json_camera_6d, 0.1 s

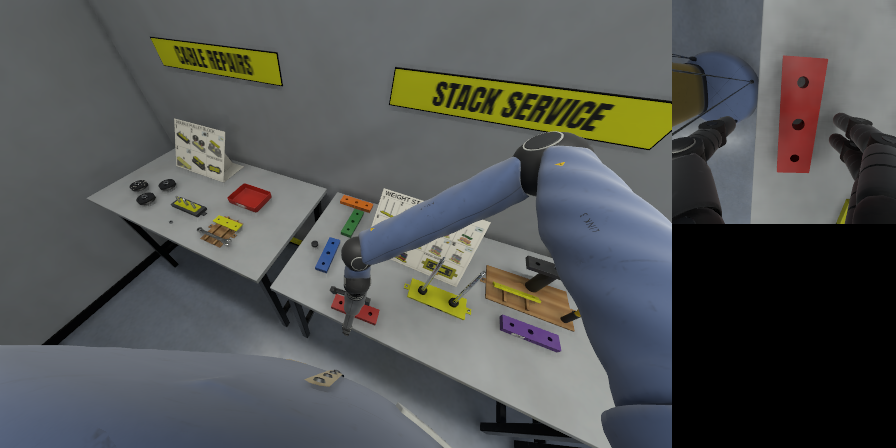R 66 326 838, 2 64 77, 36 -72 59, 128, tips 0 -76 176, 15 75 178, -15 75 178. Base. Camera 891, 0 -66 -75
{"arm": {"position": [0.066, 0.326, 0.838], "rotation": [-0.931, -0.268, 0.248, 0.365, -0.724, 0.586], "gripper": 0.128, "thumb": [0.000, -0.076, 0.176], "index": [0.015, 0.075, 0.178], "middle": [-0.015, 0.075, 0.178]}, "base": [0.000, 0.000, 0.000]}

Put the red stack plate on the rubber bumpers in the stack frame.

{"arm": {"position": [0.066, 0.336, 0.846], "rotation": [-0.932, -0.268, 0.243, 0.362, -0.726, 0.585], "gripper": 0.128, "thumb": [0.000, -0.077, 0.177], "index": [0.015, 0.074, 0.178], "middle": [-0.015, 0.074, 0.178]}, "base": [0.000, 0.000, 0.000]}
